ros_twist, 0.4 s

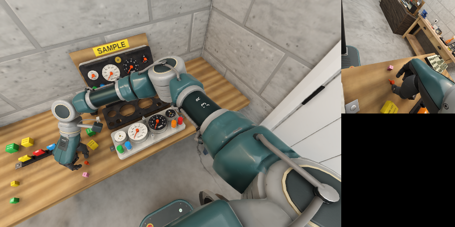R 420 192 33, 1 0 -100, -70 72 0, 12, tips 15 28 124, 15 66 125, 7 43 74, -10 40 66, -21 39 59. Base. Camera 119 -32 598, 51 -25 -82, -43 -90 0

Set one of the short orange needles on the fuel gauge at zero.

twist: {linear: {x: 0.001, y: -0.005, z: -0.035}, angular: {x: 0.01, y: 0.02, z: 0.00}}
gripper: {position: 0.012}
thumb: {thumb_x: 0.000, thumb_y: 0.000, thumb_z: 0.000}
index: {index_x: 0.000, index_y: 0.000, index_z: 0.000}
middle: {middle_x: 0.000, middle_y: 0.000, middle_z: 0.000}
ring: {ring_x: 0.000, ring_y: 0.000, ring_z: 0.000}
little: {little_x: 0.000, little_y: 0.000, little_z: 0.000}
cmd_vel: {linear: {x: 0.000, y: 0.000}, angular: {z: 0.000}}
